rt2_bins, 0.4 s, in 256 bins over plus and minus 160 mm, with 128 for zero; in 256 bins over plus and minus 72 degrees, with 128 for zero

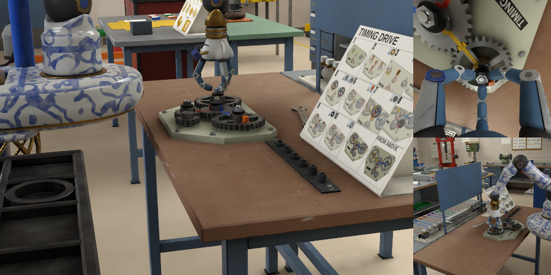R 454 144 65, 0 0 -100, -15 99 0, 27, tips 0 -21 132, 19 11 133, -18 11 132. Base. Camera 34 -1599 452, 21 94 -28, 97 -22 -3

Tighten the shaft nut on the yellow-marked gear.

0 128 128 128 128 128 205 219 128 131 128 125 126 128 130 126 128 128 128 128
